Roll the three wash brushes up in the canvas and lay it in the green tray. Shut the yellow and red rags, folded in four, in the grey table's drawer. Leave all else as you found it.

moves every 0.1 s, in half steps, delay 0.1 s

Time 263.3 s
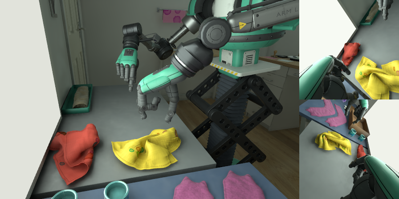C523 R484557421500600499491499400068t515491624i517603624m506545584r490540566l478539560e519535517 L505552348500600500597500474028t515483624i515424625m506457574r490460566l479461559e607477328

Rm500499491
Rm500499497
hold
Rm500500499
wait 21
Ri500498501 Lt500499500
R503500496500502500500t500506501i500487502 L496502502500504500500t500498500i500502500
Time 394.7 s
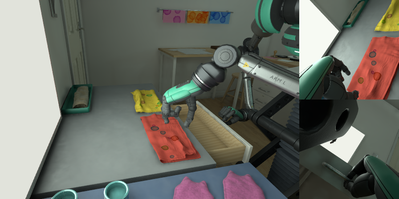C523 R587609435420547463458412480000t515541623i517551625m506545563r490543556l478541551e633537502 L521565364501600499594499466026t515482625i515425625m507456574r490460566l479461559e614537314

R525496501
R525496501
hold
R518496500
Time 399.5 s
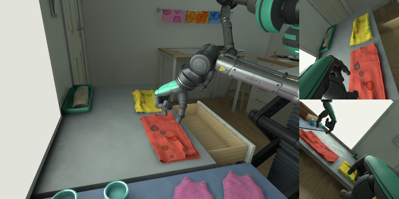C523 R554567449465592483417461461026t515518624i515575625m506544574r490540566l478539559e601465518 L519567377500600500560500420026t515482625i515425625m507456574r490460566l479461559e605532319

R458482505511486486500e491448478 L499502512500514500500
R470486508509474491500e497454481 L498502510500512500500
R478492511508468494500e505468488 L500502509500512500500
R481492511508468494500 L499502507500512500500
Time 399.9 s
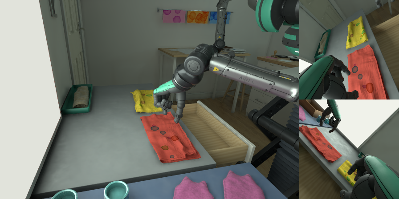C523 R547564450475596485421471445026t515518624i515575625m506544574r490540566l478539559e600456514 L518568379501600500552500415026t515482625i515425625m507456574r490460566l479461559e603531321

R484494512508468494500 L500502509500512500500
R485494510509470496500 L499502507500510500500
R490496507505478497500 L501502506500508500500
R494496505503484496500
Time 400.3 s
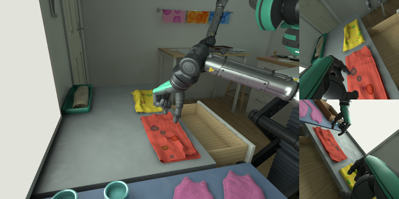C523 R544563453482597486434477428026t515518624i515575625m506544574r490540566l478539559e605457517 L518568380501600500545500411026t515482625i515425625m507456574r490460566l479461559e601530322

R490498516505492497500e537536526 L499500503501504502500
R489500519508494498500e543548528 L499500503501504502500
R494498505505486497500e542562526 L500502504500504500500
R492496497505476496500e528562520 L501504506500508500500
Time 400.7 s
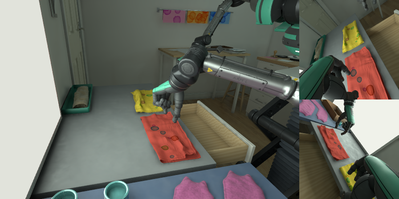C523 R543563455484598489439481423026t515518624i515575625m506544574r490540566l478539559e614468523 L518569381500600500543500410026t515482625i515425625m507456574r490460566l479461559e601530323

R487492500505470496500 L499502507500510500500
R482492509508468494500 L499502507500512500500
R483492511508466494500 L499502507500512500500
R483492511509468496500 L499502507500512500500
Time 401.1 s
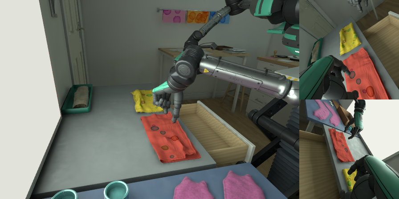C523 R540561456492599490460488409026t515518624i515575625m506544574r490540566l478539559e613476524 L518569383500600500534500406026t515482625i515425625m507456574r490460566l479461559e599529325

R483492511509468496500 L498502510500512500500
R484494512510468493500 L500504509500510500500
R483494511510468493500 L499502507500510500500
R485494510511468495500 L499502507500512500500
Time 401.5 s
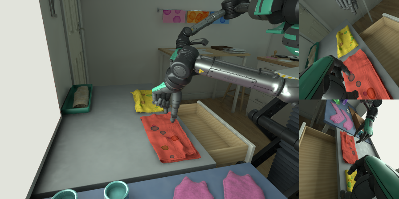C523 R537560458497600495479495402026t515518624i515575625m506544574r490540566l478539559e608482523 L518570384500600500528500404026t515482625i515425625m507456574r490460566l479461559e597528327

R487496509509472496500 L499502507500512500500
R488496508506478495500 L501502506500508500500
R493496504505486496500 L499500503500504500500
R496498502
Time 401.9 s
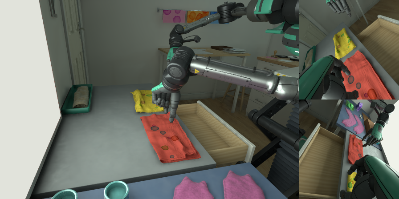C523 R535560460501600500496500400026t515518624i515575625m506544574r490540566l478539559e603487521 L517570385500600500522500402026t515482625i515425625m507456574r490460566l479461559e596526329

hold
L503500501
hold
hold
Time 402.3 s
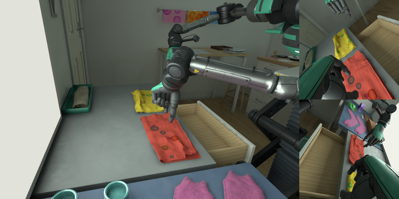C523 R535560460501600500496500400026t515518624i515575625m506544574r490540566l478539559e603487521 L518570385500600500522500402026t515482625i515425625m507456574r490460566l479461559e596526329

L500504500
L500510500
L500520500
L498526501
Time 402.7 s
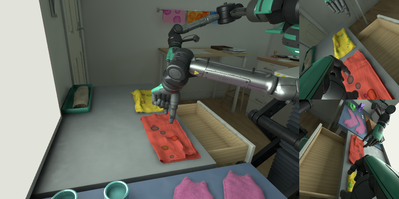C523 R535560460501600500496500400026t515518624i515575625m506544574r490540566l478539559e603487521 L518573385500600500522500402026t515482625i515425625m507456574r490460566l479461559e596527330

L499530503
L499532503
L501534502
L499532503
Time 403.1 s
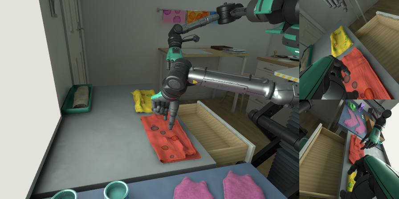C523 R535560460501600500496500400026t515518624i515575625m506544574r490540566l478539559e603487521 L517580386500600500522500402026t515482625i515425625m507456574r490460566l479461559e597528332

L499530503
L501528502498500501500
L500522500
L500514500
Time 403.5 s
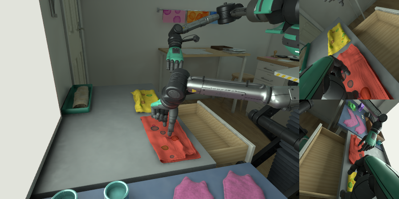C523 R535560460501600500496500400026t515518624i515575625m506544574r490540566l478539559e603487521 L517585386500600500522500402026t515482625i515425625m507456574r490460566l479461559e597529334

hold
L500502500
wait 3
L500500500
L500502500
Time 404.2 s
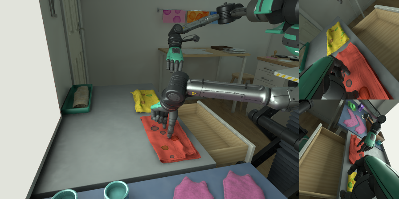C523 R535560460501600500496500400026t515518624i515575625m506544574r490540566l478539559e603487521 L517587386500600499522500402026t515482625i515425625m507456574r490460566l479461559e597529334

L500504500
L500504500
hold
L502504499
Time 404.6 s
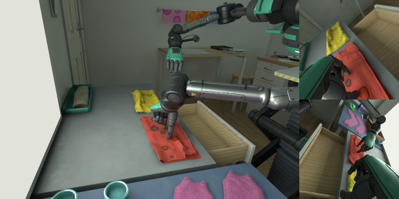C523 R535560460501600500496500400026t515518624i515575625m506544574r490540566l478539559e603487521 L517587386500600500522500402026t515482625i515425625m507456574r490460566l479461559e597529335

Li500500501
hold
L500504500
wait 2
Lt500499500
hold
L501504497502500499500i500498500
L501504497504500498500
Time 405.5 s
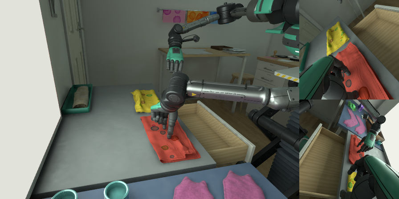C523 R535560460501600500496500400026t515518624i515575625m506544574r490540566l478539559e603487521 L517587386500600501522501402026t515482625i515425626m507456574r490460566l479461559e597529335

hold
hold
Lt500500499
hold
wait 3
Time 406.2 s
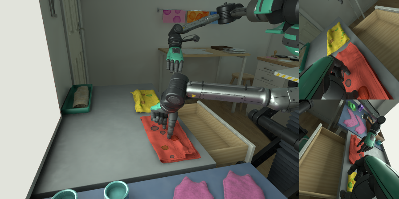C523 R535560460501600500496500400026t515518624i515575625m506544574r490540566l478539559e603487521 L517587386500600502522502402026t515482624i515424626m507456574r490460566l479461559e597529335

L502504499503500501500t500500501
L502504499504500503500
hold
Lt500498500i500504499
Lt500495500i500506500
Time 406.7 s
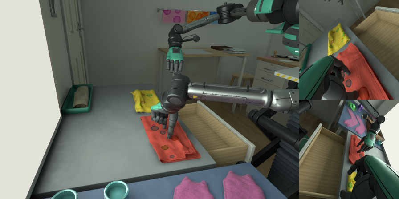C523 R535560460501600500496500400026t515518624i515575625m506544574r490540566l478539559e603487521 L517587386499600503522503402027t515482624i515424626m507456574r490460566l479461559e597530334

L502506499502500499500
Li500504500
L500504500t500496500i500506500
Lt501496500i500506500
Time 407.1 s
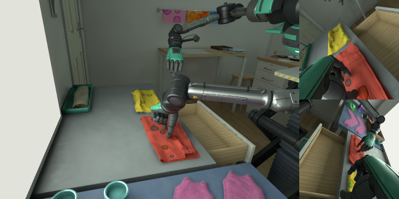C523 R535560460501600500496500400026t515518624i515575625m506544574r490540566l478539559e603487521 L517587386499600503522504403021t514479624i515430625m507456574r490460566l479461559e597530334

Lt501496500
L502504499t500495500i500506500
Li500506500
Lt500495500i500506500
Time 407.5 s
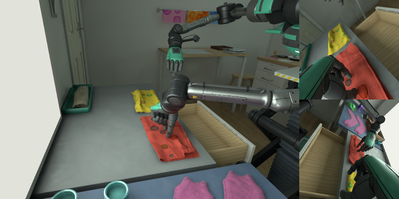C523 R535560460501600500496500400026t515518624i515575625m506544574r490540566l478539559e603487521 L517587386499600503522504402014t515475624i515437626m507456574r490460566l479461559e597530334

Lt501495500i501506500
Lt501495500i501506500
Lt501495500i501506500
Lt501494500i501507499
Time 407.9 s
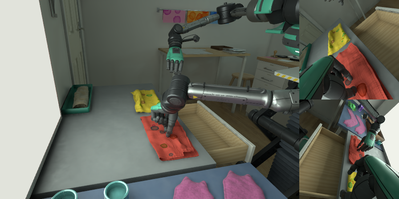C523 R535560460501600500496500400026t515518624i515575625m506544574r490540566l478539559e603487521 L517587386499600504522504402006t515471625i516444626m507456574r490460566l479461559e597530334

Lt500494500i501507499
Lt500494500i501506499
Lt500494500
L500506500t500494500i500503499
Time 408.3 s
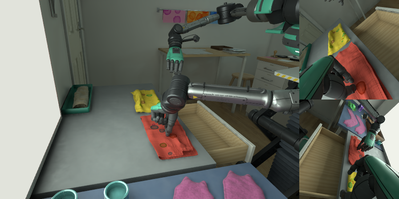C523 R535560460501600500496500400026t515518624i515575625m506544574r490540566l478539559e603487521 L517587386499600504522504402000t515465625i517451625m507456574r490460566l479461559e597530334

Lt500493500
Lt500492500
L502504499t500491499
Lt501491498
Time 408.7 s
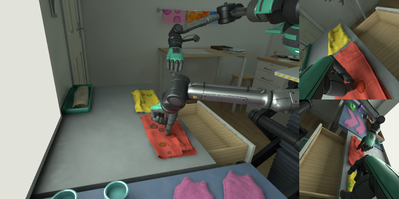C523 R535560460501600500496500400026t515518624i515575625m506544574r490540566l478539559e603487521 L517587386499600504522504403000t514462626i517451625m507456574r490460566l479461559e597530334

Lt501490496i501508497m500500499r500500499
Lt502485494i502514494m500500497r500500497l500499498
Lt503482493i503518493l501500497
Lm500500497r500500497l501499497
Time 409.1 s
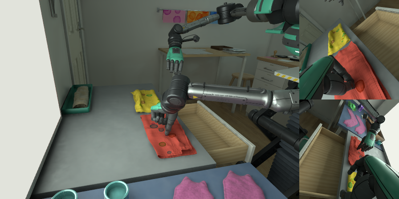C523 R535560460501600500496500400026t515518624i515575625m506544574r490540566l478539559e603487521 L517587386499600504522504403000t513461625i517452624m507456573r490460564l479461558e598530334

Lm500500497r500500497l501499497
Lm500500497r500500497l501500498
Lm500500497r500500497l500500498
Lm500500497r500500497l500500498
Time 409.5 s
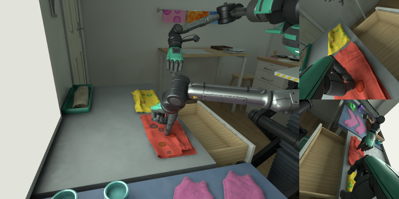C523 R535560460501600500496500400026t515518624i515575625m506544574r490540566l478539559e603487521 L517587386499600504522504403000t513460625i518452625m507456569r491460561l479460555e598530334

Lm500500497l500500498
Lm500500497r500499498l500499498
Lm500500497l500499498
Lr499499499
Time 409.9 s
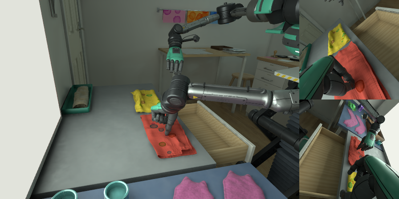C523 R535560460501600500496500400026t515518624i515575625m506544574r490540566l478539559e603487521 L517587386499600504522504403000t513460625i518452625m507456565r491460558l479460552e598530334

Lm500499498r499499499l500499499
hold
Lr500499499
Lr500499499
Lr500498499
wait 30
Li502515493
Lt502492497i500505498m500501502r500501502l500500501
Lt502510500i498485502m500500506r500501504l500501503
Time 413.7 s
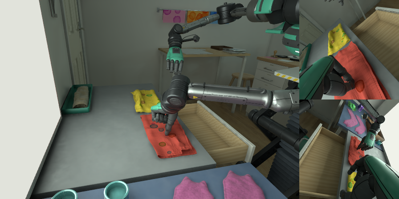C523 R535560460501600500496500400026t515518624i515575625m506544574r490540566l478539559e603487521 L517587386499600504522504403000t513460625i517451625m507455563r490457556l478459551e598530334

Lt502523500i498473501m500501510r500502508l501502507
Lt502525500i498473501m500501509r500501505l501502506
Lt501524499i499478499
Lt501518498i500491499r500500502l500500502
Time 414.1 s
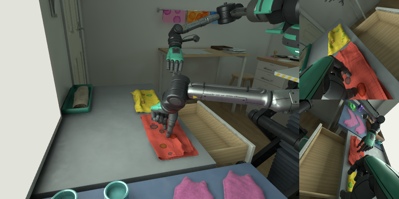C523 R535560460501600500496500400026t515518624i515575625m506544574r490540566l478539559e603487521 L517587386499600504522504402029t515484624i515422626m507457574r490459563l479461558e597530334

Lt501512498i500498499l500500502
Li500501500r500500502
Lt500503500
Lt500500501r500501501
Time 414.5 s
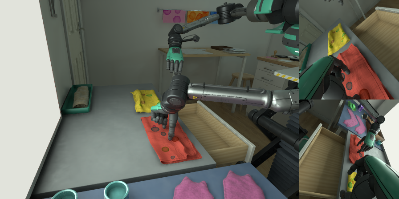C523 R535560460501600500496500400026t515518624i515575625m506544574r490540566l478539559e603487521 L517587386499600504522504402037t516491623i515422625m507457574r490459565l479461560e597530334

Lt500498501i500503500
L500502500497500499500t500491501i501509499m500500498r500500499l500500498
L501506497t500484500i501515498m500500497r500500497l501500497
L501508497496500500500t500483499i501514497m500500497
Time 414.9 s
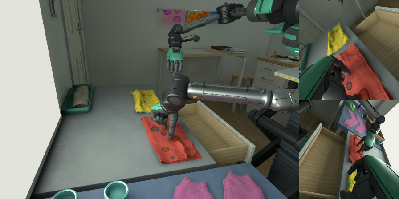C523 R535560460501600500496500400026t515518624i515575625m506544574r490540566l478539559e603487521 L517587386499600502522502402027t515485624i516431624m507457572r490459564l479461558e597529334

L502508499497500499500t500488499i500508499m500500497r500500497l501499497
Lm500500497r500500497
Lt501499500i500499501m500500497l500500498
L500508500t501500501i500499501m500500497r500500497l500500498
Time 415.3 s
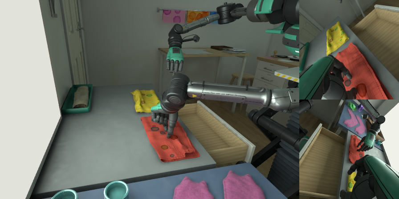C523 R535560460501600500496500400026t515518624i515575625m506544574r490540566l478539559e603487521 L517588386500600500522500402013t515475623i516438623m507457569r490460561l479460555e597529334

Li499498501m500499498r500499498
Lt500501501m500499500r500499500l500499500
Li499498501m500500502l500500501
Lm500500503r500500502l500500502
Lr500500503l500501502
Lm500500502
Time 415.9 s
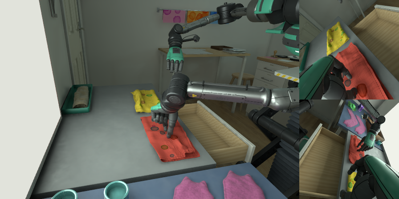C523 R535560460501600500496500400026t515518624i515575625m506544574r490540566l478539559e603487521 L517587386500600501522501402014t515476624i516438624m507456569r490459561l478460555e597529334

L500506500m499500502l501500502
L500502500r500500502
L500498500m500500502
L502494499
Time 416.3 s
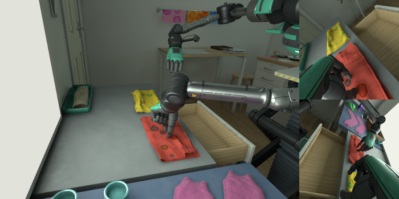C523 R535560460501600500496500400026t515518624i515575625m506544574r490540566l478539559e603487521 L517587386500600501522501402014t515476624i516437625m506457571r490459564l479460558e597529334

L502492499i500499501
L500494500t500503501i499495501m500500501r500501501l500501501
Lt500507500i499489500m500500502
Lt500508500i500487500r499500502l500500502
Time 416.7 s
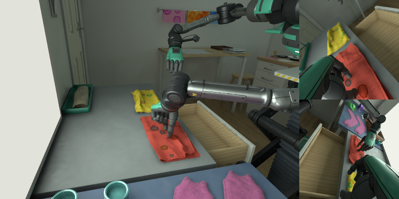C523 R535560460501600500496500400026t515518624i515575625m506544574r490540566l478539559e603487521 L517586386500600501522501402020t515479624i515432626m507457573r491460565l479461558e597529334

Ll500500501
Lr500500501
hold
hold
hold
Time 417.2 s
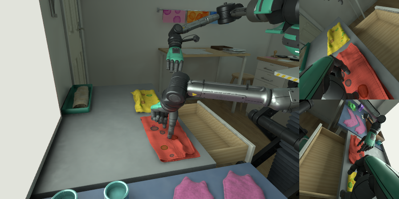C523 R535560460501600500496500400026t515518624i515575625m506544574r490540566l478539559e603487521 L517586386500600501522501402030t515485624i515422626m507457574r490460566l479461559e597529334

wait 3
L501500502
L499504503
L500508504
L499510503
L501512502
